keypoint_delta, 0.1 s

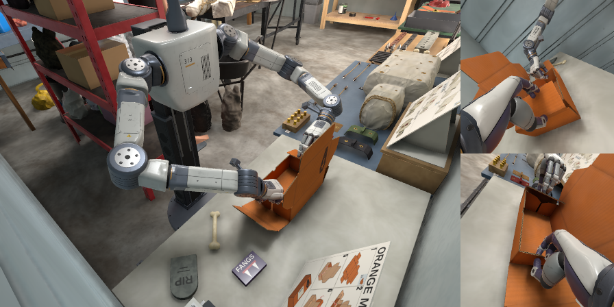R 94 732 597, -4 99 16, 89 -3 45, 0, tips 16 36 106, 19 52 106, 7 45 62, -11 42 55, -22 42 51. L 261 671 773, -28 88 -37, 54 47 70, 53, tips 15 -18 124, 23 -90 128, 6 -81 125, -10 -41 61, -22 -40 55. Base. Camera 1555, -3 65 76, 100 5 0

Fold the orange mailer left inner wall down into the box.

R503518497490499505490500504t502510495i501493497r500501502l501499500 L490508483501498504508511513t500495500i501502499m500504500r500500499l500499499 B500500500
